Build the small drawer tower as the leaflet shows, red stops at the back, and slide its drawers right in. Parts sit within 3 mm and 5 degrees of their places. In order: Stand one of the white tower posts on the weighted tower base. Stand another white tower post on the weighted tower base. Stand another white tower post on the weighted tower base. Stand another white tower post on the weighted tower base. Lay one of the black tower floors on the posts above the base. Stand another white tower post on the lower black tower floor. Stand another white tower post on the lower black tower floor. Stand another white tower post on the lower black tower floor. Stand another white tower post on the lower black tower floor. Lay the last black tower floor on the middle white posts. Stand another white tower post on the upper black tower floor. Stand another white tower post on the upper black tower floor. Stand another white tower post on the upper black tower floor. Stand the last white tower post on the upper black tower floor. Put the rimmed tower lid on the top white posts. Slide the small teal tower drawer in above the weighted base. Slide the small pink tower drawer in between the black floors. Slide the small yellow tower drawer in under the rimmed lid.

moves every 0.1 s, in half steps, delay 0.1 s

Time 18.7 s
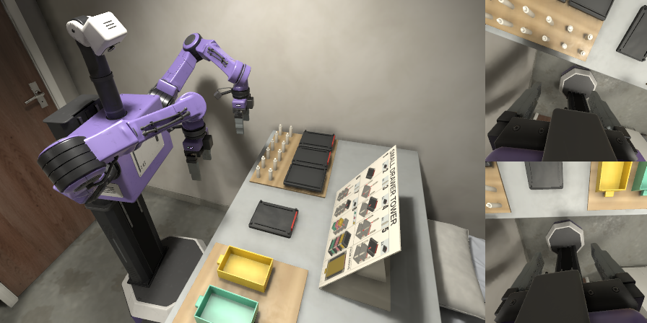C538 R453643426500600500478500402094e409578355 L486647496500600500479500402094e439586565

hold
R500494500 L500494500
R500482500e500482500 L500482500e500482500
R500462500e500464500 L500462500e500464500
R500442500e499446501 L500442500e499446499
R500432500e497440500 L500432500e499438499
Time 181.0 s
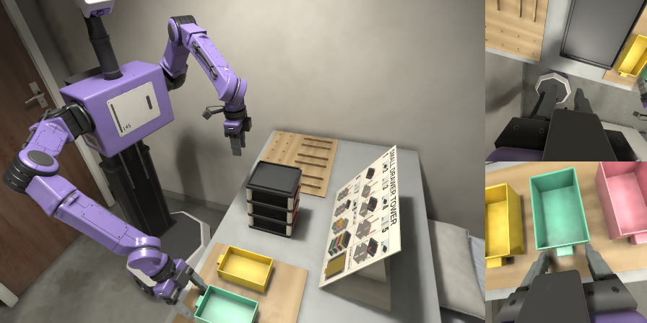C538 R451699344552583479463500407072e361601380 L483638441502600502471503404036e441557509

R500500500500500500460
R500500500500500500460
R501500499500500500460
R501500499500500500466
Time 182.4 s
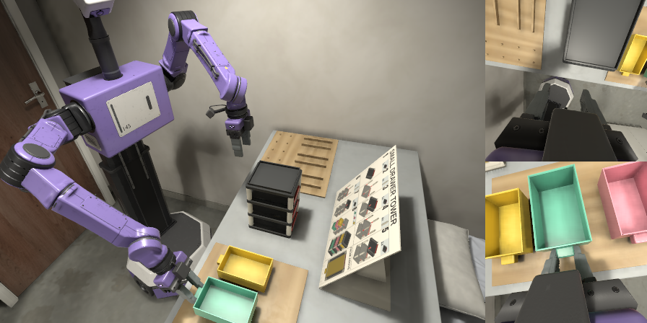C538 R451692349553582479463500407031e360593382 L487640446508600496460499408060e441553514

R468472643 L540520550481540476500
R469486647 L539520549481538476500
R473492649 L537520547481538476500
R476492649 L537518547483538478500
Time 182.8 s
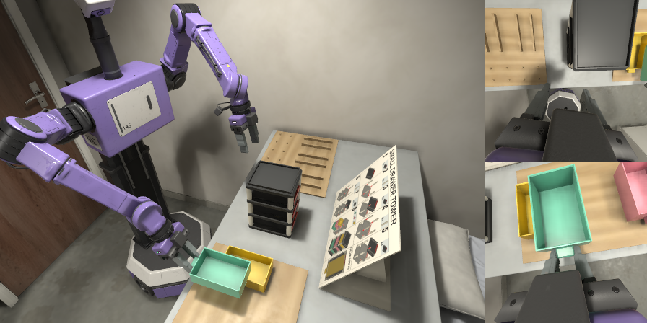C538 R446686372551583479463500407031e356582384 L494643454519597483441497420060e443548525

R476494649 L539518549481538479500
R477496650 L540518550481538479500
R475498650 L537520547481538479500
R476502649 L532516541484534479500
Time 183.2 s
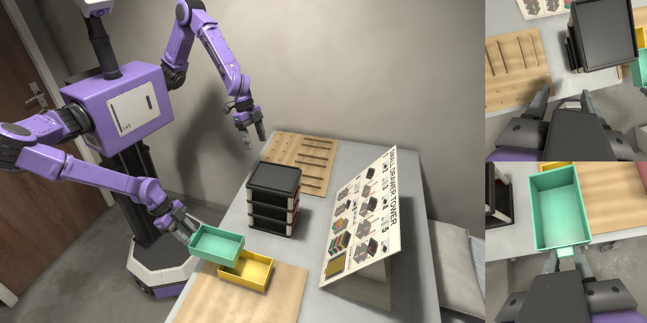C538 R443685391552583479463500407031e355584383 L499646460524593471427497431060e446547533

R485512647 L521512529489526485500
R499524644
R520536638
R539542635 L503502503
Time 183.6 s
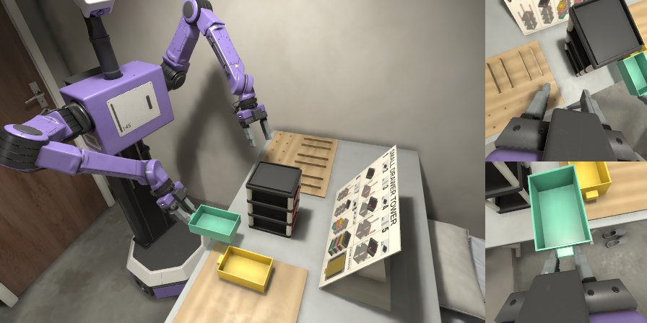C538 R440687413552583479463499407031e362586385 L503648466527588461418500443060e450548542

R555546631
R561546629
R557540613
R548532594
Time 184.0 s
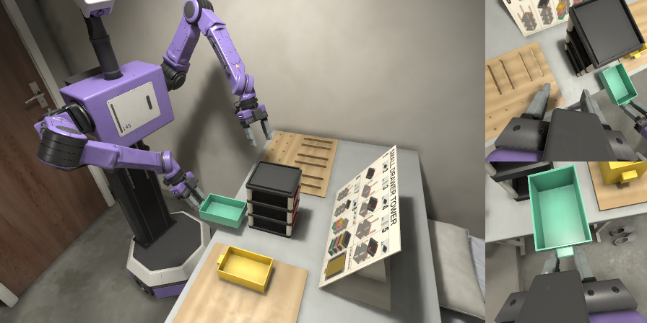C538 R446693433552583479463499407031e381592393 L503648466527588461417500444060e450549543

R531520561
R517510533
hold
hold
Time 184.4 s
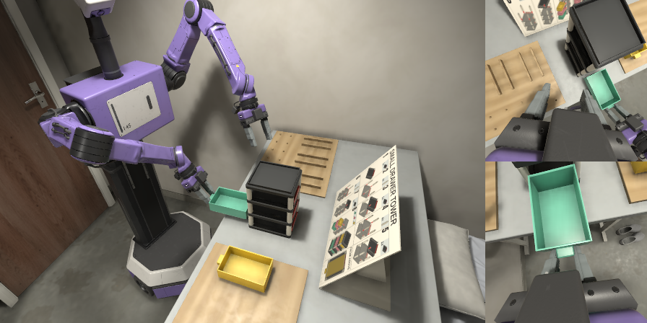C538 R452697445552583479463500407031e391597401 L503648466527588460417500444060e450549543

hold
hold
R513500494
R529500487
R546500480
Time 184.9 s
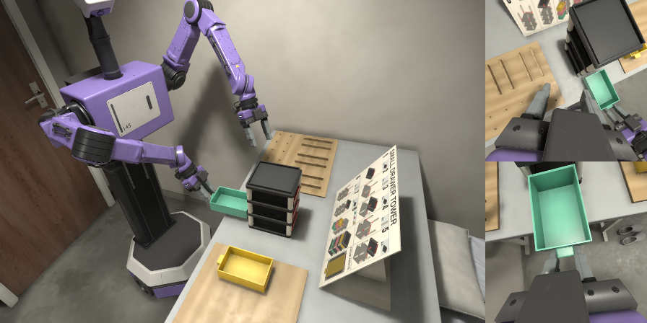C538 R453698445552583479463500407031e391598401 L503648466527588461417500444060e450549543

R561498475
R577498468
R591498463e514516512
R601500459
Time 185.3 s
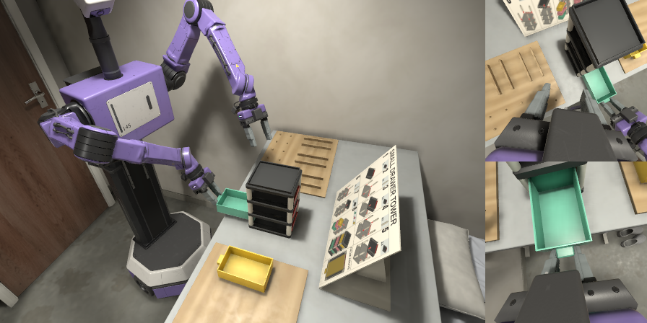C538 R461698442552583479463500407031e393598402 L503648466527588461417500444060e450549543

R605500458500500497500
R602500458
R597500461
R582498466
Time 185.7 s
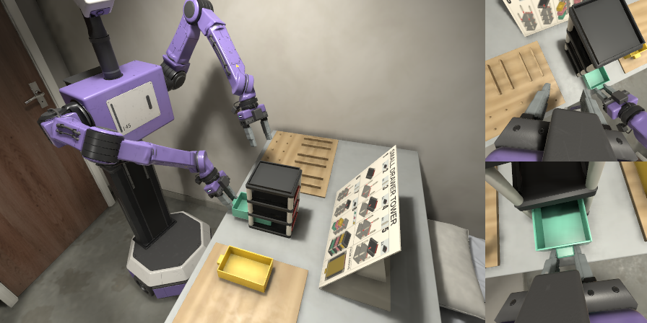C538 R476698436552583479463500407031e395601405 L503648466527588461417500444060e450548543

R565500473
R551500478
R540500482e512522513
R527500489e507518507
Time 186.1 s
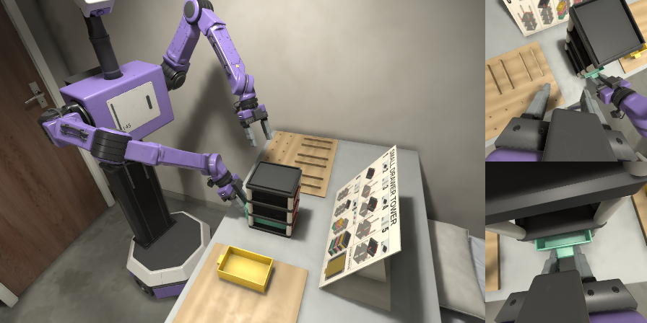C538 R487698431552583479463500407031e398604409 L503648466527588461417500444060e450548543

R516500494
hold
hold
hold
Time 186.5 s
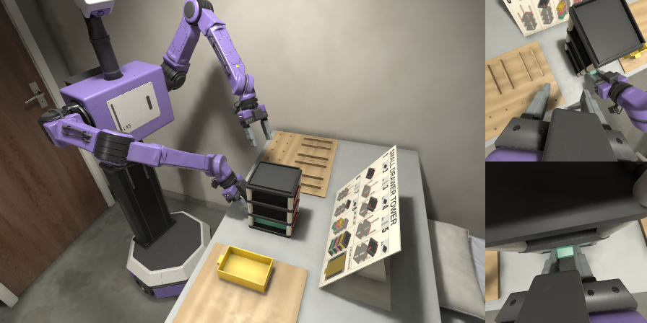C538 R490698430553582479463500407031e399606410 L503648466527588461417500444060e450549543

hold
R501500499500500500517
hold
hold
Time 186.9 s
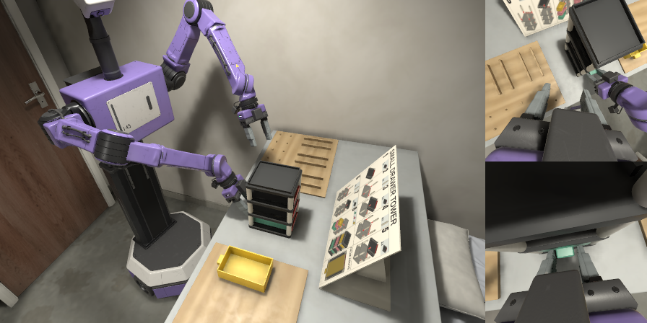C538 R490698430553582479463500407048e399606410 L503648466527588460417500444060e450549543

hold
R494490503
R483470508
R463452498500500500524
R446444473
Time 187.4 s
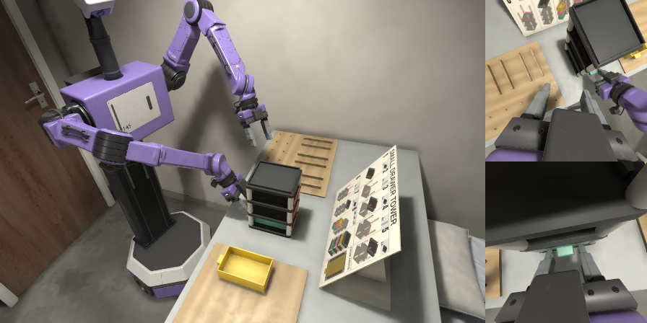C538 R489696430553582479463500407048e399605409 L503648466527588461417500444060e450549543

R435454438e443452438
R432472402e427464426
R435490378e423482424
R437500365e418488428
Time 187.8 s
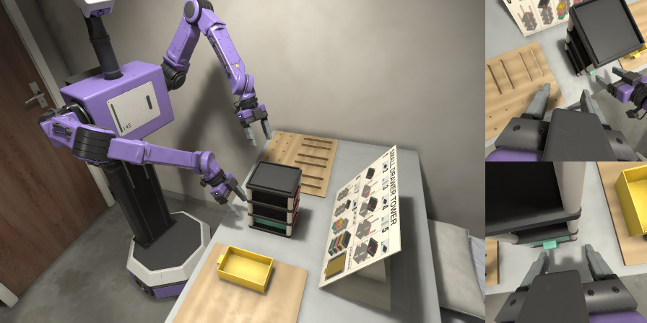C538 R479689419553582479463500407072e389597399 L503648466527588460417500444060e450549543

R437502360e414490432
R437504360e415494439
R436504358e416496447
R437504360e420498454
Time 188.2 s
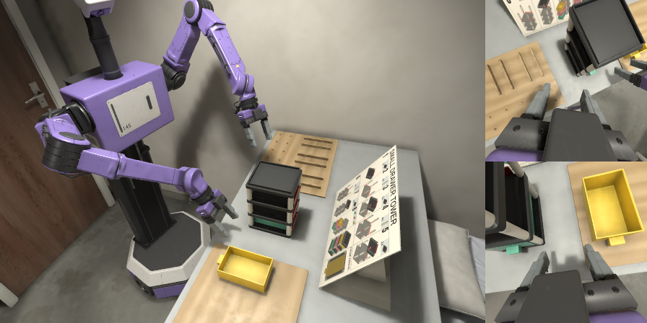C538 R471690401553583480463500407072e379596391 L503648466527588460417500444060e450549543

R437504357e423500460
R437504360
R437504357
R436504358
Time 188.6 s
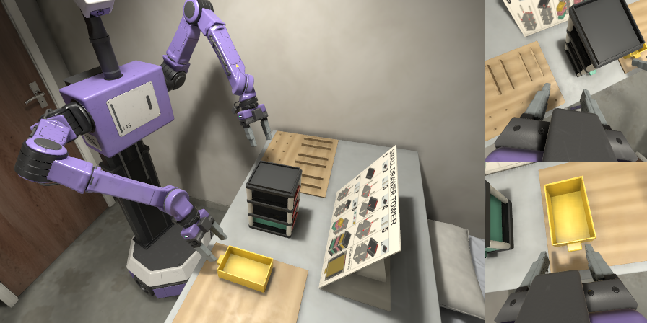C538 R462690380553583480463500407072e368595384 L503648466527588460417500444060e450549543

R437504360
R439504358e441516480
R439502358e443530479
R437504357e440546479
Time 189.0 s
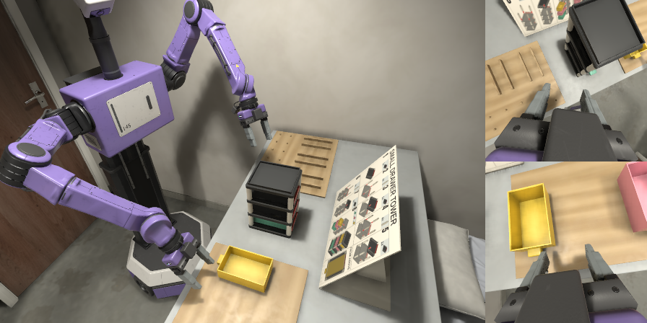C538 R453691358552583480463501407072e359596381 L503648466527588460417500444060e450549543

R437504357497498500500e440556482
R436504355
R437502357
R436502358
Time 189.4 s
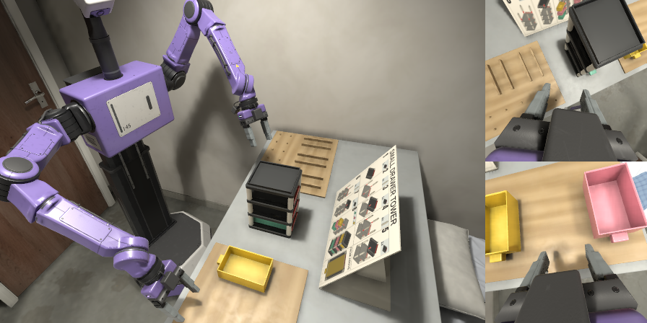C538 R445692337552583479463500407072e350603378 L503648466527588460417500444060e450549543

R441502370 L500500500
R449502387
R461502416
R477502451
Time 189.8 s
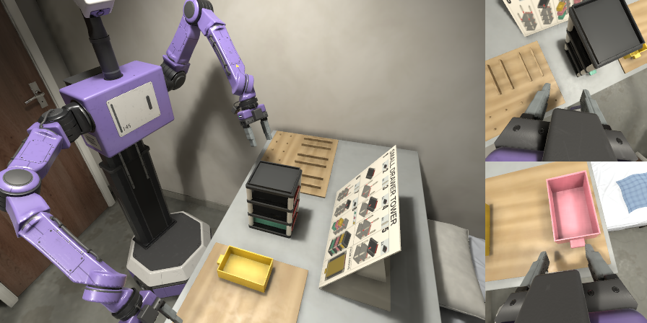C538 R436692316553583480464500407072e348613377 L503648466527588461417500444060e450549543

hold
R496500493
hold
hold
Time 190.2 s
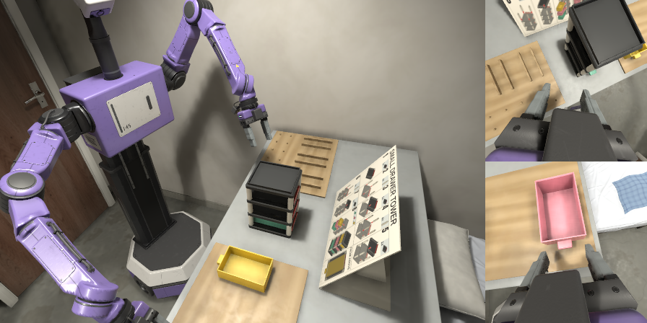C538 R434692313553582479464500407072e348614377 L503648466527588461417500444060e450549543

hold
R509514495
R519528491
R527540489
R527544489
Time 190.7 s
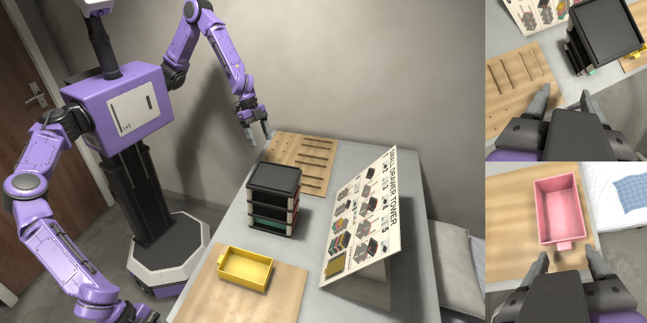C538 R436694313553582479464500407072e350616378 L503648466527588461417500444060e450549543

R520532492
R512520495500500500500
hold
R500502500500500500460
